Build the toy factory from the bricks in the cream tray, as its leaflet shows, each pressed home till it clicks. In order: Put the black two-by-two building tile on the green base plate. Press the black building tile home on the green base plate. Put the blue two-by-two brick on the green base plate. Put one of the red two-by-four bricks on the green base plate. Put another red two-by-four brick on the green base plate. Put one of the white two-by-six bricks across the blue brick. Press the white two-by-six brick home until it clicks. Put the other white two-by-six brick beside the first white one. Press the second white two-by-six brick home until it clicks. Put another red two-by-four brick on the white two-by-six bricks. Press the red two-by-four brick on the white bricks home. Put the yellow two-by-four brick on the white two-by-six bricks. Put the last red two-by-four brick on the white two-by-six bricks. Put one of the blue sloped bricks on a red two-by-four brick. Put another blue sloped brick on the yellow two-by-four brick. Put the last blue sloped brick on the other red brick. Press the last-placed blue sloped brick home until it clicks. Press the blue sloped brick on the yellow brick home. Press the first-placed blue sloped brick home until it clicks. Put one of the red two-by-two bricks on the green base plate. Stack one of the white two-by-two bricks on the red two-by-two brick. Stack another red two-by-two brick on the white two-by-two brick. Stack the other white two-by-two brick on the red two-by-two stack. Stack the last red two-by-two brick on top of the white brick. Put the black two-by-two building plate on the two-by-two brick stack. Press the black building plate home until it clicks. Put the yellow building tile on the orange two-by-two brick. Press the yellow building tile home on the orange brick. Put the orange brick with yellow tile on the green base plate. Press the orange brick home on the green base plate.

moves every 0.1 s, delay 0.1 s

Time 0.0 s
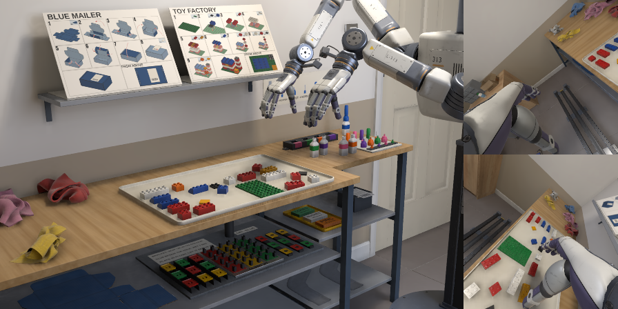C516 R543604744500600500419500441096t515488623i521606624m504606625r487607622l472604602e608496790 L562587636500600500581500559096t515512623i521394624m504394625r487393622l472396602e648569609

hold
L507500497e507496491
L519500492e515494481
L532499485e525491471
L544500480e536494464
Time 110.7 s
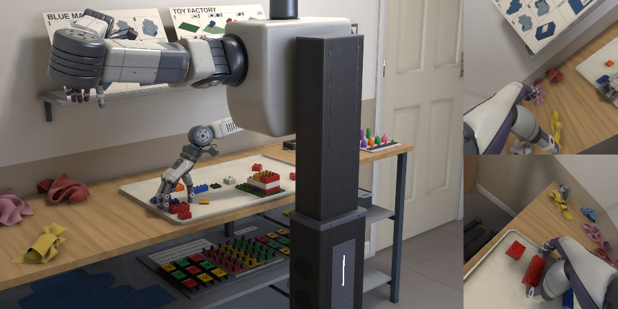C516 R455660672500600500419501441073t515504624i524592626m506591625r490540566l479539559e548592712 L407568623500600500559500419096t515512623i521394624m504394625r487393622l472396602e427530521

Rt500506500i500496500m500495500
R500501500t500505500i500496500m500495500
Rt500505500i500496500m500495500
Rt500505500i500496500m500495500
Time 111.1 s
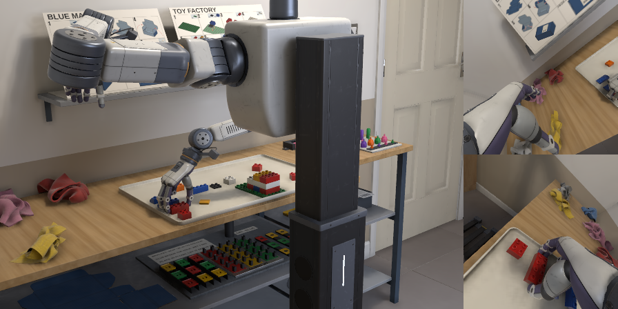C516 R455661672500600500419500441061t515509624i524586626m506585625r490540566l479539559e548592711 L407568623500600500559500419096t515512623i521394624m504394625r487393622l472396602e427530521

Rt500499500i500496500m500501500
Rt500501500i500501500m500499500
R500499500t501516499i499494500m500492499r500500499l500500499
R500497500t502533495i499486499m499484497r500500497l500500497
R501488501t503542489i498479497m499479495
R503477502i499479497r500500497l501501497e503488511
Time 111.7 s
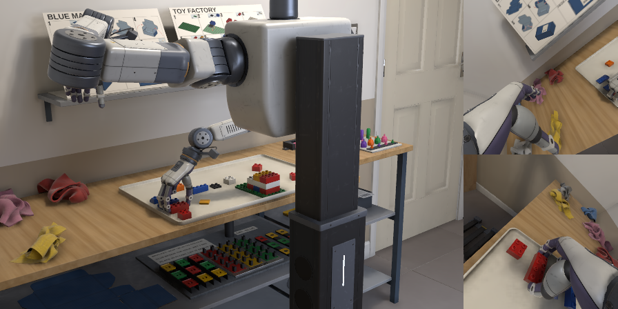C516 R455659672500600500419501441058t515512624i523585626m506585625r490540563l478539557e549591712 L407568623500600500559500419096t515512623i521394624m504394625r487393622l472396602e427530521

R510466508t503541488i499477497m500477494r500500497
R519461515l501501498
R529466523t503541488r500500497l500500498
R536475528500499500500
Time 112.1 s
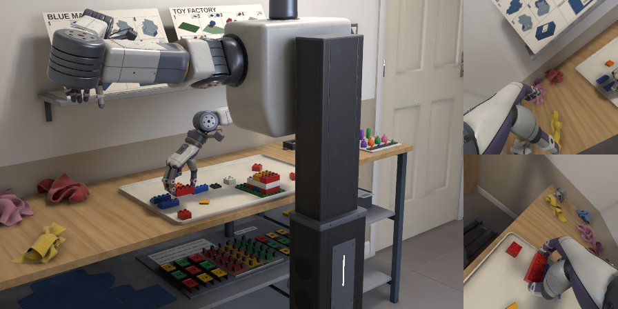C516 R463644678500600501419500441057t515512624i524584626m507585625r490540560l479541554e557584720 L407568623500600500559500419096t515512623i521394624m504394625r487393622l472396602e427530521

R540484531r500501497l500500498
R542490533499498500500
R543495534e545484510
R542497534500498499500r500501498l500501499
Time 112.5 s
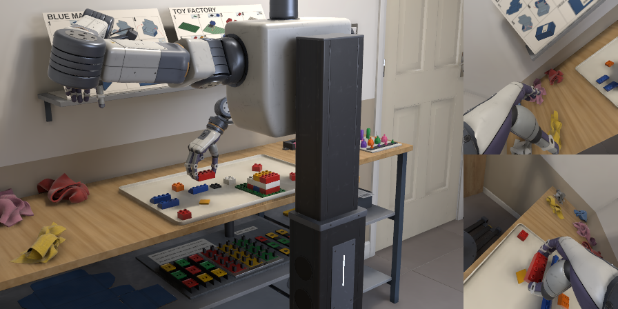C516 R480639691499600500420500440057t515512624i524584626m507585625r490541558l479540552e577578726 L407568623500600500559500419096t515512623i521394624m504394625r487393622l472396602e428530521

R542499534
R542500533
R543501534499499500500
R542501533499498500500
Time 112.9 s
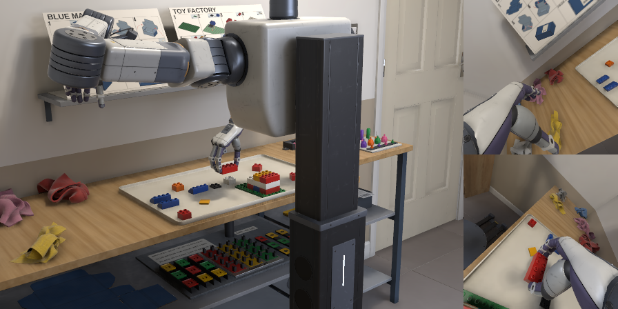C516 R499639705500600500421500438057t515512624i524584626m507585625r490542556l478541552e595572726 L407568623500600500559500419096t515512623i521394624m504394625r487393622l472396602e428530521

R542504533
R539508531
R531514525500499499500e520494495
R522518518e510498497
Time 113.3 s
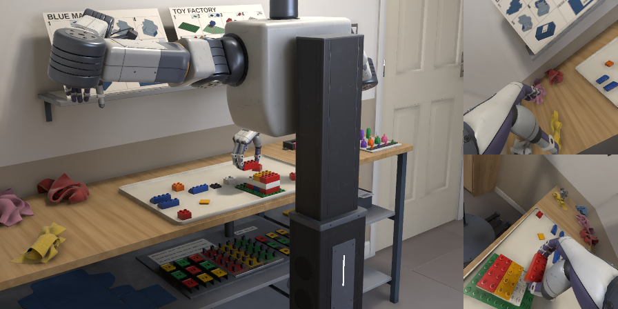C516 R515642718500600500422500437057t515512624i524584626m507585625r490542556l478541552e608569723 L408568623500600500559500419096t515512623i521394624m504394625r487393622l472396602e428530521

R512518510
R504514503
R500507500
hold
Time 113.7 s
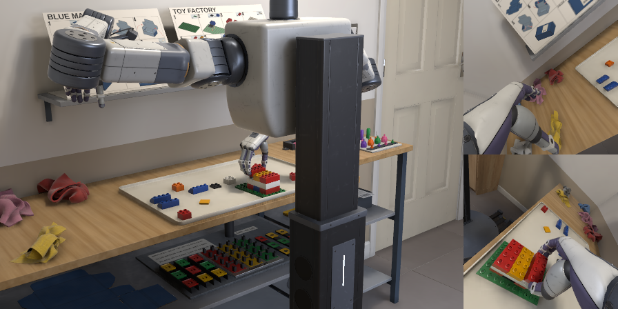C516 R518648720500600500423500437057t515512624i524584626m507585625r490542556l478541552e608570722 L407568623500600500559500419096t515512623i521394624m504394625r487393622l472396602e427530521

hold
R502501500
R503502501500500499500t505541488r500501499l500500499
R502503501
R501503500
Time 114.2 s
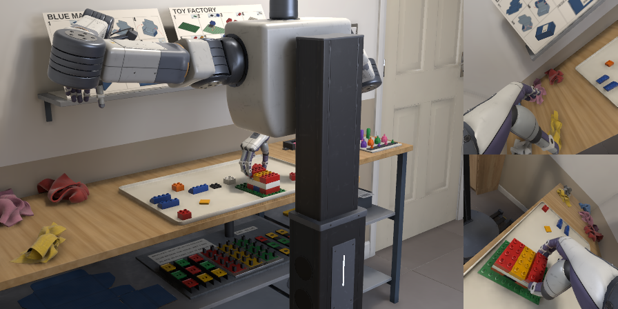C516 R519649721501600500423501437057t515512625i524585626m507584625r490542556l478542551e609570722 L407568623500600500559500419096t515512623i521394624m504394625r487393622l472396602e427530521

R500502499
R500501498
R501501498
hold
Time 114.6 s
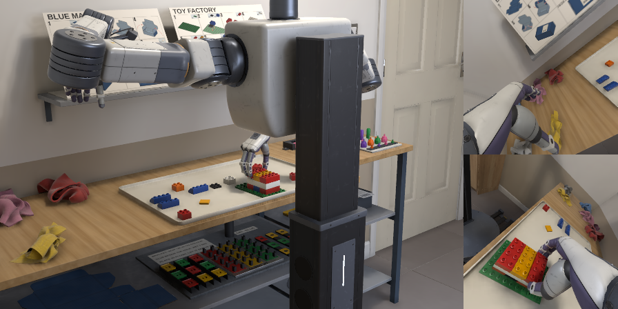C516 R519649720501600500423501437057t516512624i524584626m507584625r490543556l478541551e609570722 L407568623500600500559500419096t515512623i521394624m504394625r487393622l472396602e427530521

R501501500
hold
R501502501
hold
R500502501
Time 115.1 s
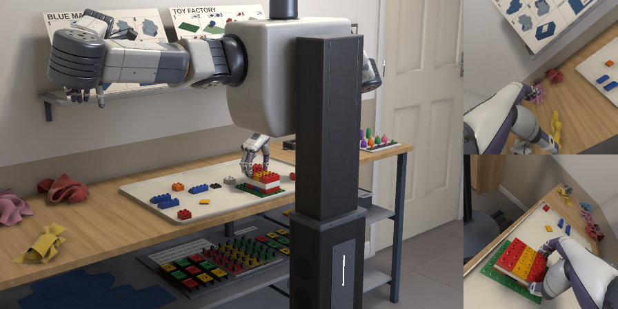C516 R519649720501600500423501437057t515512624i524584626m507584625r490543556l478541551e609570722 L407568623500600500559500419096t515512623i521394624m504394625r487393622l472396602e427530521

R500503500
R500507500
R501511500
R501513500
R501514500t503543488i498479497m499479495
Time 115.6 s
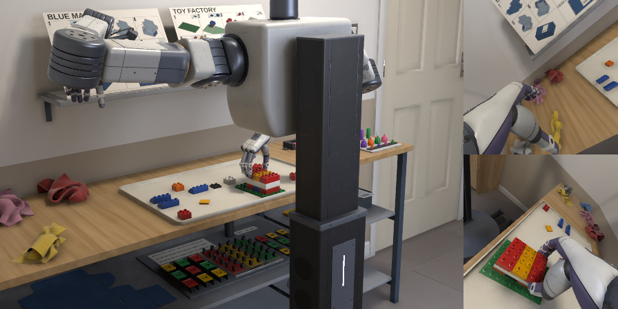C516 R519650720501600500423500437057t515512624i524584625m507584625r490543556l478541551e608571722 L408568623500600500559500419096t515512623i521394624m504394625r487393622l472396602e427530521

R501513500
R501512501
R501507501
R501502501
R501501501
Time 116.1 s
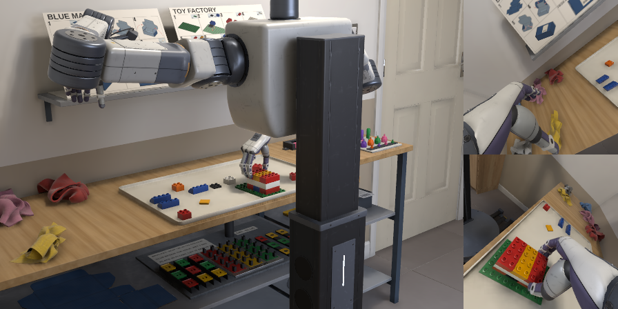C516 R519650720501600500423501437057t515511624i524583625m507584625r490543556l478541551e608571722 L408568623500600500559500419096t515512623i521394624m504394625r487393622l472396602e427530521

hold
hold
Rt502533493i498484499m499484497
R501501501t501511499i499495500m500494499
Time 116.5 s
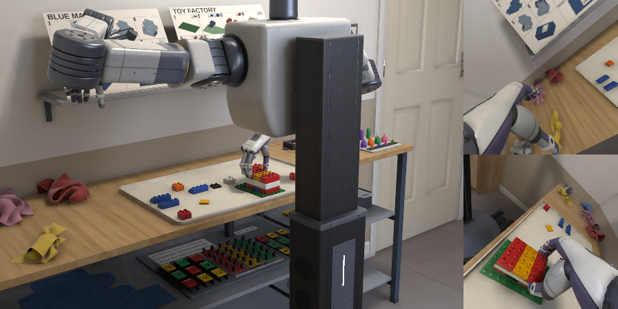C516 R519650720501600500423501437057t515512624i524584625m507584625r490543556l478541551e609571722 L407568623500600500559500419096t515512623i521394624m504394625r487393622l472396602e427530521

R501500501t500499500i500501500m500501500
R500498501t500497500i501503500m500503500
R498488500t500495500i501504500m500504500
R492479499t500483499i500512500m500515500r500499504l501499503
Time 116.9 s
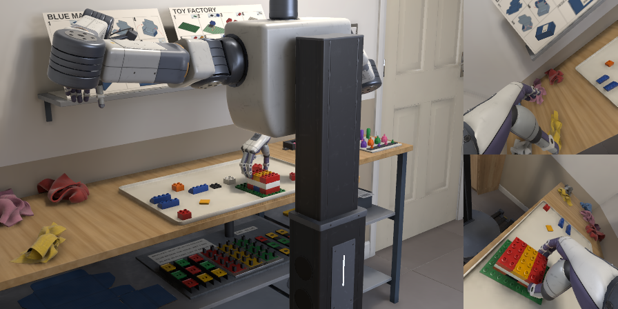C516 R519650720501600500423501437063t515509624i524587625m507587625r490543556l478541551e609570722 L407568623500600500559500419096t515512623i521394624m504394625r487393622l472396602e427530521

R474480498t500487499m500511500l500499503
R456489497t500493500i499505500m500504500r500498507l501498506e464505511
R445495497t500501500r500499504l500499503e453507512
R443499496i500498500
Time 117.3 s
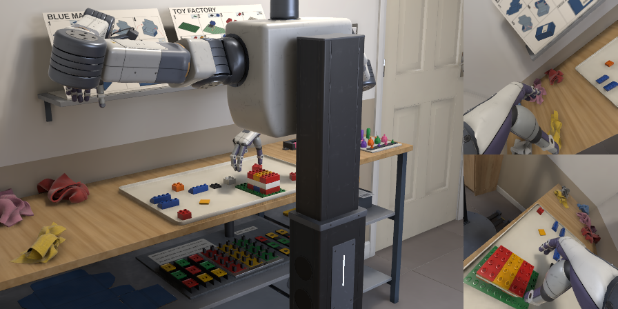C516 R506643719501600500423501437086t515496624i524597626m507597625r490541561l478539556e596571726 L408567623500600500559500419096t515512623i521394624m504394625r487393622l472396602e427530521

R444501496500500501500r500500502l500500502
R445502495
R447507496501501501500r500500502
R450514496r500500502l501500502
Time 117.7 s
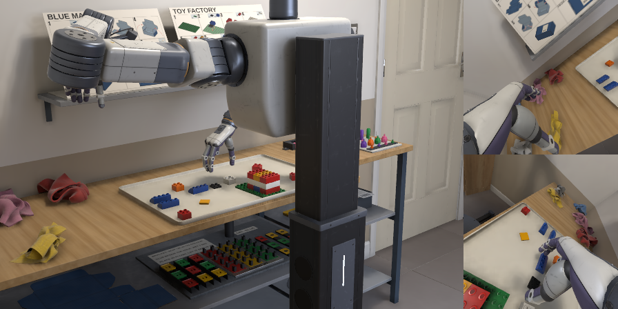C516 R483643718501600499423500437083t515498624i524595626m507596625r490541564l478539558e575577726 L407568623500600500559500419096t515512623i521394624m504394625r487393622l472396602e427530521

R462520497
R475524498500500501500e471510491
R488521499e485508493
R496515500
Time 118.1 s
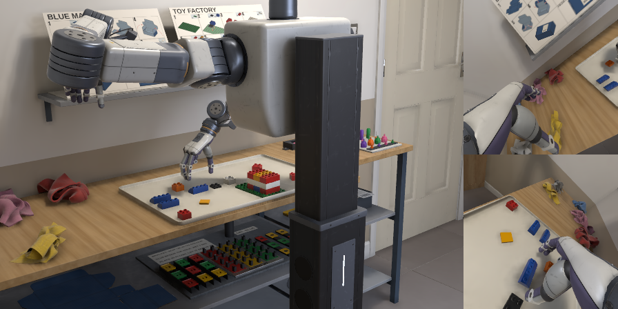C516 R468652717500600499422500437083t515498624i524595626m507596625r490541566l479539559e561581723 L407568623500600500559500419096t515512623i521394624m504394625r487393622l472396602e427530521

R500508500
R500503500
hold
hold
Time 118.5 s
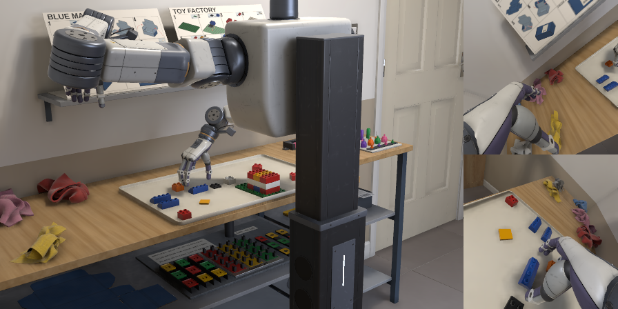C516 R468655717500600500422500437083t515498624i524595626m507596625r490541566l479539559e561582722 L407568623500600500559500419096t515512623i521394624m504394625r487393622l472396602e427530521

R501511500t500507501i500496500m500495500
R502520500
R501519500t500506500i500496500m500495500
R500510501t500503500i500496500m500495500
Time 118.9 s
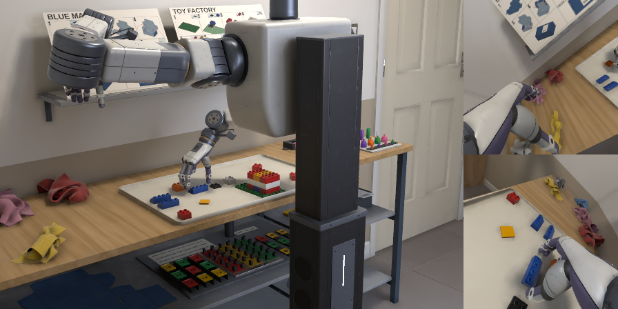C516 R468660717500600500422500437073t515503625i524592626m507591625r490541566l479539559e560585720 L407568623500600500559500419096t515512623i521394624m504394625r487393622l472396602e427530521

R500504500t500503500i500496500m500495500
Rt500504500i500496500m500495500
Ri500496500m500495500
Rt500503500i500496500m500495500
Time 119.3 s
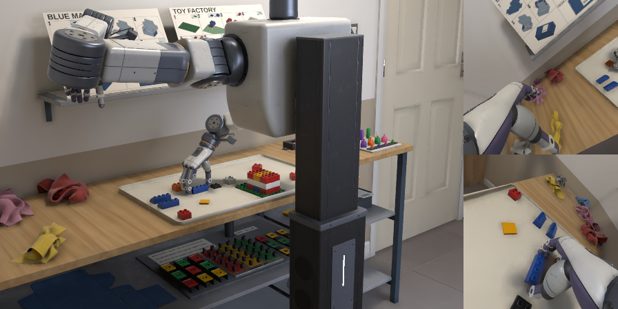C516 R468662717500600500422500437064t515507625i524587626m507586625r490541566l479539559e560586720 L407568623500600500559500419096t515512623i521394624m504394625r487393622l472396602e427530521

Rt500499500i500496500m499500500
Ri500495500m500501500
R500499500i500501500m500499500
R500496500t501517499i499494500m500491499r500500499l500500499
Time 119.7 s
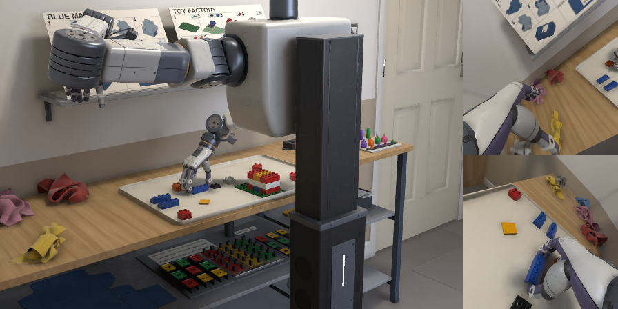C516 R468662717500600500422500437063t515506625i524583626m506584625r490541566l479539559e560586720 L407568623500600500559500419096t515512623i521394624m504394625r487393622l472396602e427530521

R500487500t502533495i499487499m500484497r500500497l500500497
R503477500t503543490i498479497m499480495
R513466498t503541490r500500497l501500497
R526461496t503542489i498477496m499477494r500500497l501501498e533477517
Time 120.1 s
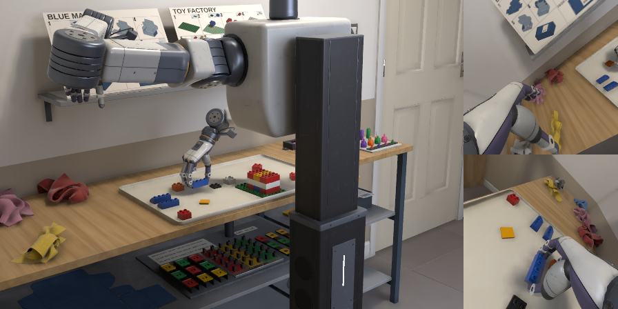C516 R470653717500600500422500437057t515511624i523583626m506583625r491541563l479539556e564582723 L407568623500600500559500419096t515512623i521394624m504394625r487393622l472396602e427530521

R539466494l501501498
R548476493r499500497l500500498
R554487492
R555493492r500501497l500500498
